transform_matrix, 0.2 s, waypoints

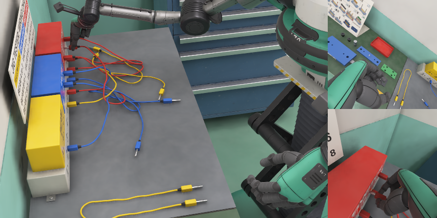R 545 -662 115, 34 -5 -94, -18 -98 -2, 2, tips 14 34 124, 16 57 125, 7 45 63, -10 43 56, -22 42 51. L 421 304 318, 14 -81 -57, -81 -42 40, 25, tips 15 -26 124, 21 -67 126, 4 -67 125, -12 -68 122, -27 -69 109. Base. Camera 804 770 939, -30 -72 -62, -91 41 -3
right matrix: 0.921 -0.183 0.345 0.545 -0.177 -0.983 -0.049 -0.662 0.348 -0.016 -0.937 0.115; gripper: 0.002; thumb: 0.014 0.034 0.124; index: 0.016 0.057 0.125; middle: 0.007 0.045 0.063; ring: -0.010 0.043 0.056; little: -0.022 0.042 0.051
left matrix: 0.562 -0.815 0.144 0.421 -0.403 -0.421 -0.812 0.304 0.722 0.398 -0.565 0.318; gripper: 0.025; thumb: 0.015 -0.026 0.124; index: 0.021 -0.067 0.126; middle: 0.004 -0.067 0.125; ring: -0.012 -0.068 0.122; little: -0.027 -0.069 0.109
base: 0.000 0.000 0.000

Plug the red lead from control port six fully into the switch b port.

right matrix: 0.920 -0.180 0.349 0.550 -0.174 -0.984 -0.049 -0.662 0.352 -0.015 -0.936 0.114; gripper: 0.000; thumb: 0.016 0.050 0.119; index: 0.019 0.043 0.119; middle: 0.006 0.044 0.063; ring: -0.011 0.043 0.056; little: -0.022 0.041 0.051
left matrix: 0.562 -0.814 0.143 0.422 -0.403 -0.421 -0.812 0.304 0.722 0.399 -0.565 0.318; gripper: 0.026; little: -0.027 -0.070 0.109
